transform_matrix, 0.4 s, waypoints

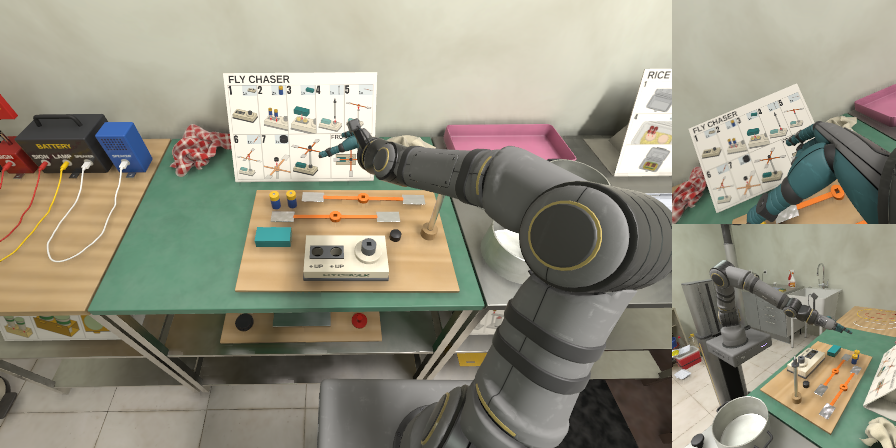R 611 168 252, 38 81 -44, 87 -47 -12, 61, tips 13 -11 103, 13 89 104, 5 36 63. Base. Head 1 50. Camera 16 160 698, 64 1 -77, 1 -100 0
matrix: 0.311 0.871 0.380 0.611 0.339 -0.475 0.812 0.168 0.888 -0.124 -0.443 0.252; gripper: 0.061; thumb: 0.013 -0.011 0.103; index: 0.013 0.089 0.104; middle: 0.005 0.036 0.063
base: 0.000 0.000 0.000
head: 0.010 0.880

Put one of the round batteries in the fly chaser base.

matrix: 0.208 0.919 0.335 0.610 0.447 -0.394 0.803 0.210 0.870 -0.017 -0.493 0.176; thumb: 0.013 -0.010 0.103
head: 0.009 0.880
